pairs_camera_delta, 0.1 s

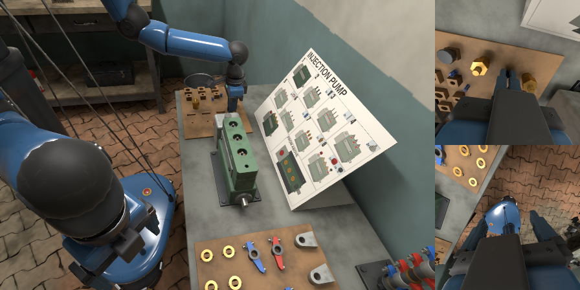R -148 180 383, -3 67 74, -56 61 -57, 94. L 55 -137 883, -3 67 74, 17 74 -66, 9. Base. Camera 590, 3 -67 -74

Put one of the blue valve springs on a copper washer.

R: position x=+0 y=+0 z=+0 | L: position x=+1 y=-5 z=-7 grip=-3 | base forward=+0 left=+0 turn_left=+0.0
